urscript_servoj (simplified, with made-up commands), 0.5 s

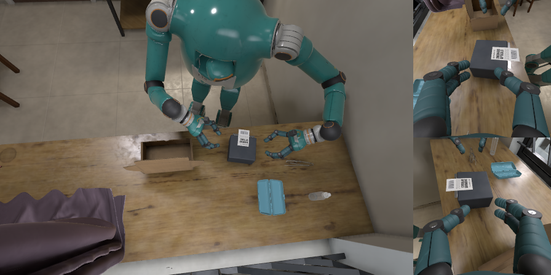R joints 43 12 -22 119 56 -84 53, 395 90 513, 8 82 -57, 99 1 16, 44, tips 0 -31 145, 12 30 146, -12 30 146. L joints -2 57 26 119 108 -74 23, 364 312 513, 31 -75 -58, -95 -27 -15, 44, tips 0 31 146, 12 -30 147, -12 -30 147. Torso joints 439. Base. Camera 696 91 1354, -33 -5 -94, -28 96 5
right: servoj([0.7478, 0.2158, -0.3853, 2.0762, 0.9811, -1.4739, 0.9286])
right: rq_move(166)
right: set_thumb([0.000, -0.031, 0.145])
right: set_index([0.012, 0.030, 0.146])
right: set_middle([-0.012, 0.030, 0.146])
left: servoj([-0.0270, 0.9869, 0.4467, 2.0781, 1.8770, -1.2977, 0.4079])
left: rq_move(167)
left: set_thumb([0.000, 0.031, 0.146])
left: set_index([0.012, -0.030, 0.147])
left: set_middle([-0.012, -0.030, 0.147])
set_torso([0.439])
set_base([0.000, 0.000, 0.0000])

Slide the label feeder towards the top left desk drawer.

right: servoj([0.6498, 0.1742, -0.4928, 1.9112, 0.9150, -1.2904, 0.7557])
left: servoj([-0.0304, 0.8762, 0.2934, 1.9879, 1.7632, -1.2398, 0.2494])
set_base([0.000, 0.000, -0.0002])
